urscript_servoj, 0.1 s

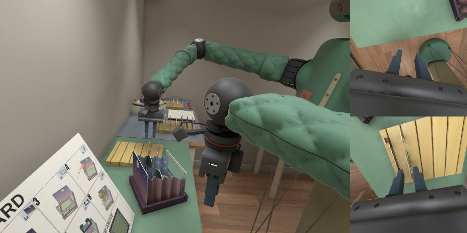R joints 102 40 -118 107 -87 68 -25, 747 -167 120, 0 0 -100, 100 -3 0, 22. L joints 77 71 -77 130 -93 94 -146, 577 334 223, 0 0 -100, -43 -90 0, 30. Torso joints 714. Camera 694 681 519, -6 -94 -33, -100 3 8
servoj([1.7850, 0.7037, -2.0622, 1.8632, -1.5129, 1.1845, -0.4348]) # right
rq_move(205) # right
servoj([1.3501, 1.2346, -1.3359, 2.2773, -1.6168, 1.6339, -2.5549]) # left
rq_move(185) # left
set_torso([0.714])

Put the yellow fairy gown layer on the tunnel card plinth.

servoj([1.7815, 0.7028, -2.0633, 1.8617, -1.5164, 1.1820, -0.4353]) # right
servoj([1.3507, 1.2333, -1.3359, 2.2775, -1.6166, 1.6351, -2.5535]) # left
